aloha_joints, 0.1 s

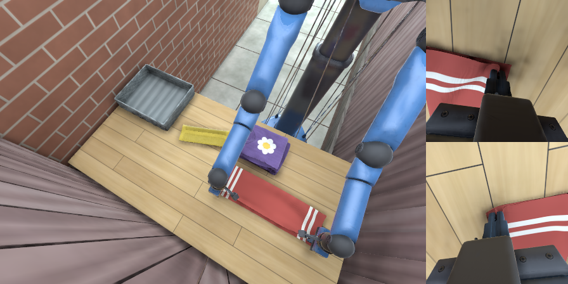R joints -3 45 35 0 -81 93, 664 -190 23, -2 0 -100, -100 1 2, 2. L joints 4 45 35 0 -82 86, 660 261 24, -3 0 -100, 100 0 -3, 2. Torso joints 706. Base. Camera 827 -95 977, -35 -23 -91, -50 87 -3
[0.076, 0.785, 0.610, -0.004, -1.426, 1.495, 0.02, -0.044, 0.781, 0.616, 0.001, -1.414, 1.620, 0.02, 0.706, 0.000, 0.000, 0.000]

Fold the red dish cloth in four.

[0.076, 0.770, 0.640, -0.003, -1.432, 1.494, 0.45, -0.044, 0.763, 0.651, 0.001, -1.422, 1.620, 0.45, 0.706, 0.000, 0.000, 0.000]
